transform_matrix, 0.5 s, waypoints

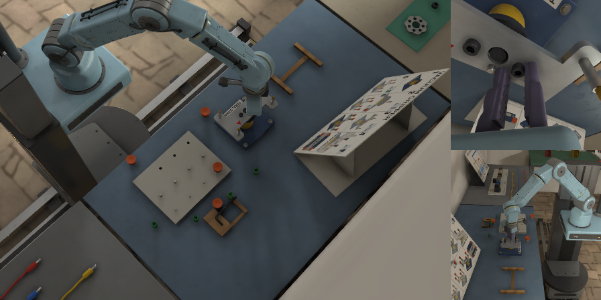R 350 -493 907, 0 1 -100, 72 70 0, 17. Base. Camera -267 -945 2387, 28 25 -93, 70 -72 2
matrix: -0.697 0.717 0.001 0.350 0.717 0.697 0.006 -0.493 0.003 0.005 -1.000 0.907; gripper: 0.017
base: 0.000 0.000 0.000

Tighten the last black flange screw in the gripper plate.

matrix: -0.939 -0.343 0.000 0.341 -0.343 0.939 0.011 -0.491 -0.004 0.011 -1.000 0.908; gripper: 0.018
